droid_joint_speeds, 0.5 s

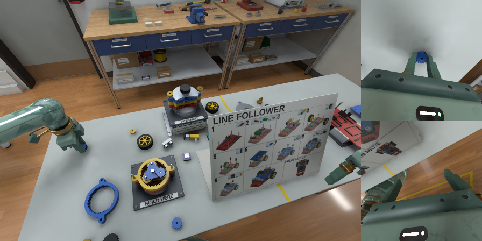R joints -6 52 26 115 164 164 111, 299 -496 115, -11 0 -99, 1 -100 0, 110. L joints 57 62 -69 89 98 -89 -15, 464 404 21, 1 0 -100, 93 37 1, 27. Torso joints 335. Base. Head 0 50. Camera 144 0 567, 64 0 -77, 0 -100 0

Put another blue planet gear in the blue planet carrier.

[0.00, 0.00, 0.00, 0.00, 0.00, 0.00, 0.00, 0.00, 0.27, 0.06, -0.05, 0.57, 0.27, -0.43, 1.09, 0.99, 0.000, 0.000, 0.000, 0.000, 0.00, 0.00]
